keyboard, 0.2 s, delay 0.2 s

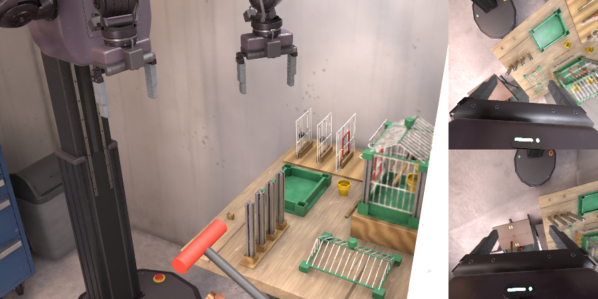R -209 384 957, 0 100 0, 67 0 74, 110. L 82 428 1135, 0 100 0, 95 0 31, 110. Base. Camera 863, -2 47 88, 100 4 0

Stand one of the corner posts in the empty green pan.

L> d9 f56 w5 e12 x56
